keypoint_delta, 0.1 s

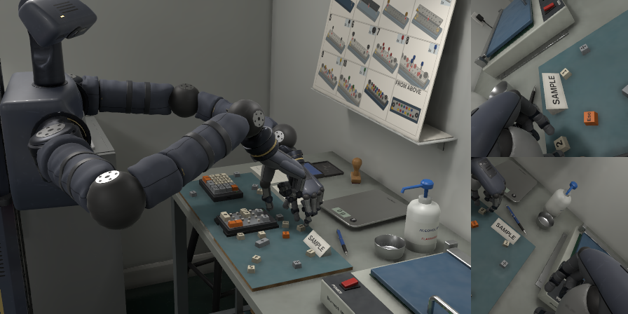R 93 570 1194, -8 100 -3, 90 9 43, 12, tips 15 28 124, 15 66 126, 6 43 74, -10 40 66, -21 39 60. L 178 752 1480, 2 100 -1, -55 2 84, 11, tips 15 -28 125, 15 -66 125, 7 -44 74, -10 -40 66, -22 -39 59. Base. Camera 793, 0 36 93, 100 -1 0

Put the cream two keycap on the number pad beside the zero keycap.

R500500500504501501496500498t500500500i500500500m500500500r500500500l500500500 L500505500498500503503499496t500500500i500500500m500500499r500500499l500500500 B500500500
